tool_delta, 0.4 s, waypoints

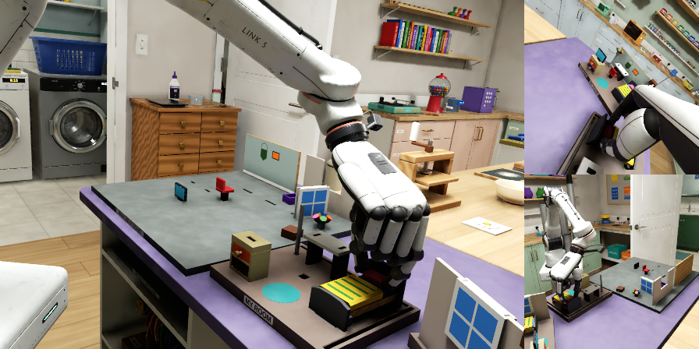R 207 301 623, 0 100 0, 62 0 -78, 19, tips 21 37 177, 21 92 178, 9 63 92, -14 60 82, -31 58 74. Base. Camera 378, 2 26 96, 100 -10 0

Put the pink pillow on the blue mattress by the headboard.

R500500501500500500506t500495500i500505500m500500500r500500500l501500501 B500500500
